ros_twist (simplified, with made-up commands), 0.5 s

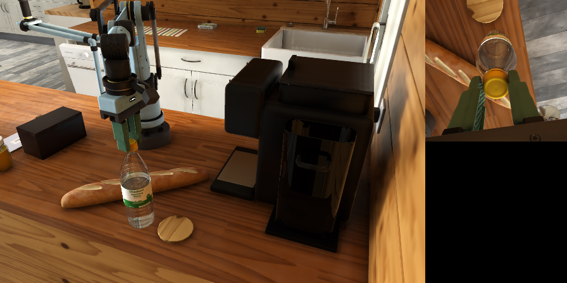R 371 200 239, 0 0 -100, 100 -8 0, 30. Camera 918 625 633, -80 -32 -51, -37 93 -1

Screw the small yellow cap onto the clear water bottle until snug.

twist: {linear: {x: 0.000, y: 0.000, z: 0.007}, angular: {x: 0.00, y: 0.00, z: 0.00}}
gripper: {position: 0.045}
